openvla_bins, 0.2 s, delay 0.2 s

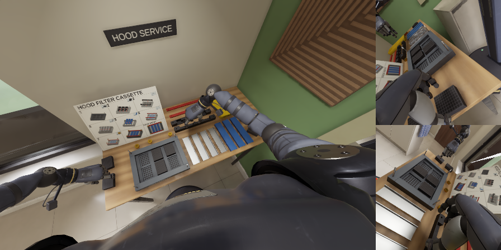R 29 -7 723, 0 53 85, -93 32 -20, 42, tips 15 8 124, 15 86 125, 6 44 74, -10 40 66, -22 39 60. L -426 282 642, 0 53 85, -95 26 -17, 42, tips 15 -8 124, 15 -86 126, 6 -43 74, -10 -40 66, -21 -39 59. Base. Head -18 58. Camera 748, 0 -53 -85

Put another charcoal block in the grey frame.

128 128 128 128 128 128 110 128 128 128 128 128 128 128 128 128 128 128 128 128 128 128 128 133 136 128 128 129 111 128 128 128 128 128 128 128 128 128 128 128 128 128 128 128 128 128 128 128 128
